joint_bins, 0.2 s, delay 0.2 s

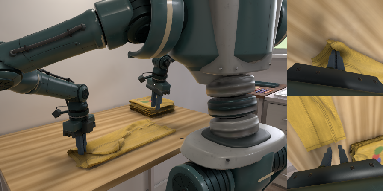R joints 96 22 -123 107 -107 58 -4, 430 -74 900, 20 2 -98, 98 9 20, 21. L joints 49 65 -83 113 60 -68 84, 349 298 817, 1 0 -100, 53 -85 1, 2. Torso joints 463. Base. Camera -388 488 1186, 83 -51 -23, -53 -85 -2

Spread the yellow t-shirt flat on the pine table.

128 128 128 128 128 128 128 50 130 130 129 132 130 126 127 10 128 128 128 128
